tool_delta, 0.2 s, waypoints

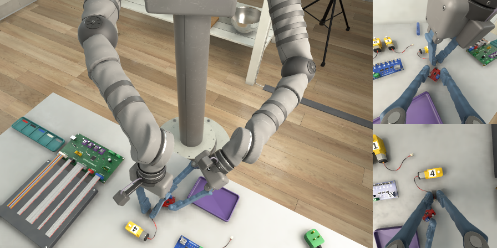R -107 708 252, -12 97 -20, -87 0 49, 10. L -48 696 278, -78 51 -37, -42 0 91, 31. Camera 724, -1 79 61, 100 1 0

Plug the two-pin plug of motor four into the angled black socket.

R506506501506497474500 L500500500500500500469
